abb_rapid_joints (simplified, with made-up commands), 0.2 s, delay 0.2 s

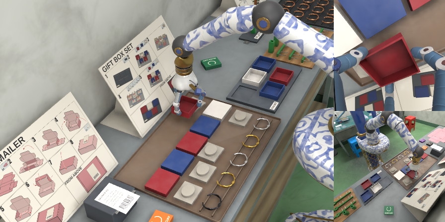R joints -2 57 1 69 -2 53 -26, 646 23 70, 1 -1 -100, 87 49 0, 81, tips 0 -49 146, 42 24 146, -42 25 146. Torso joints 531. Base. Camera -44 1222 1172, 42 -65 -63, -86 -50 -6
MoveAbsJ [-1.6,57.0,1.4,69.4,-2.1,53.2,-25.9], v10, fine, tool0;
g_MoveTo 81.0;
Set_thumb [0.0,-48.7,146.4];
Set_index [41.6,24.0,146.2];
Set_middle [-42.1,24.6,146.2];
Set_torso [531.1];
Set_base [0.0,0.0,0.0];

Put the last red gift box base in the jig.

MoveAbsJ [7.1,47.1,0.5,87.8,-3.6,43.5,-33.8], v400, fine, tool0;
g_MoveTo 66.1;
Set_thumb [0.0,-40.6,145.6];
Set_index [30.6,17.9,144.5];
Set_middle [-31.4,18.1,144.8];
Set_base [0.0,-0.2,0.0];
